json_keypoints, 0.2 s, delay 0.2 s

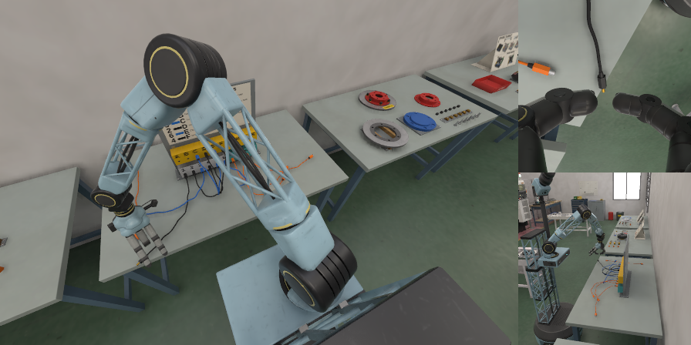R 464 481 131, -14 12 -98, -92 -38 8, 15, tips 0 -20 158, 30 124 157, 0 19 160, -30 125 157. Base. Camera 9 173 915, 57 -26 -78, -41 -91 0
{"arm": {"points": [479.9, 466.4, 248.7, 479.7, 487.4, 129.2, 447.6, 474.1, 132.0], "thumb": [0.0, -19.7, 157.8], "index": [30.3, 124.3, 157.1], "middle": [0.0, 18.5, 159.6], "ring": [-30.3, 124.8, 156.9]}, "base": [0.0, 0.0, 0.000]}

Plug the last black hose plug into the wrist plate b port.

{"arm": {"points": [456.3, 504.9, 212.2, 456.4, 527.4, 93.1, 426.4, 510.1, 94.8], "thumb": [0.0, -20.4, 157.3], "index": [30.3, 123.8, 157.6], "middle": [0.0, 18.3, 159.5], "ring": [-30.3, 125.0, 157.1]}, "base": [0.2, 0.0, 0.000]}
